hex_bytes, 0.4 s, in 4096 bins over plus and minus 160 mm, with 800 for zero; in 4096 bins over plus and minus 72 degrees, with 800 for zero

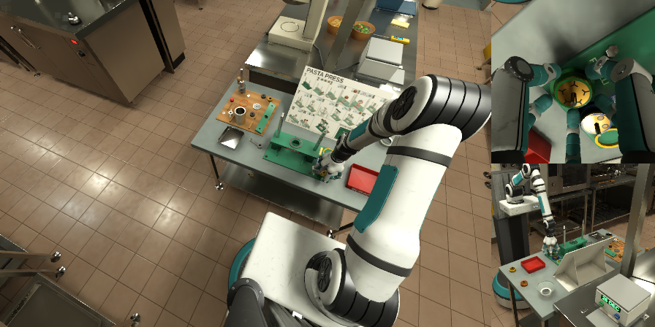R 383 858 411, -1 100 1, 34 0 94, 57, tips 0 -36 147, 35 -11 147, 22 30 147, -21 29 147, -34 -11 147. Base. Camera 890, 0 88 47, 100 0 0

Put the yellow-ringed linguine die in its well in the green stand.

6D17E36538007FE7D5A58800800800800800800800800800800800800800800800800800800
